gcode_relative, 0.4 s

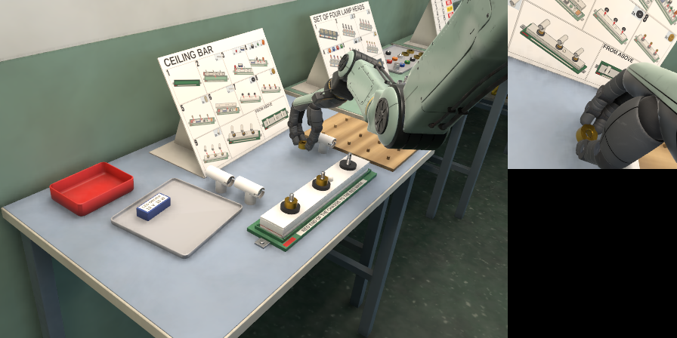R 565 -497 57, -1 1 -100, 93 -38 -1, 18, tips 20 36 148, 31 74 150, 9 73 150, -14 52 68. Base. Camera 57 527 624, 47 -73 -50, -82 -57 7

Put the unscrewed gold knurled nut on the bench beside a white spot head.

G91 G1 X33.0 Y-4.7 Z-30.5 A0.0 B0.0 C0.0 S3.8
